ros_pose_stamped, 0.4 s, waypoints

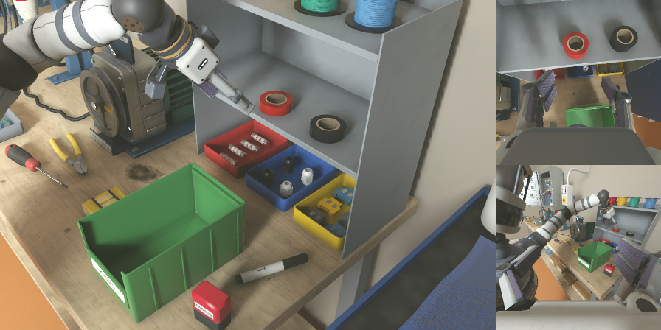R 288 -82 360, -9 99 -7, 99 9 5, 120. L 495 478 266, 48 39 -79, 64 -77 0, 80. Camera 559 -236 677, -4 79 -62, 100 5 0
right_pose: {position: {x: 0.2878, y: -0.0816, z: 0.3596}, orientation: {x: -0.480, y: -0.552, z: -0.474, w: 0.490}}
right_gripper: {position: 0.1200}
left_pose: {position: {x: 0.4948, y: 0.4777, z: 0.2665}, orientation: {x: -0.890, y: -0.320, z: -0.306, w: 0.108}}
left_gripper: {position: 0.0798}

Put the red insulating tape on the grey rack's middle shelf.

right_pose: {position: {x: 0.2879, y: -0.0817, z: 0.3595}, orientation: {x: -0.480, y: -0.552, z: -0.475, w: 0.490}}
left_pose: {position: {x: 0.4623, y: 0.4450, z: 0.2765}, orientation: {x: -0.894, y: -0.316, z: -0.300, w: 0.106}}
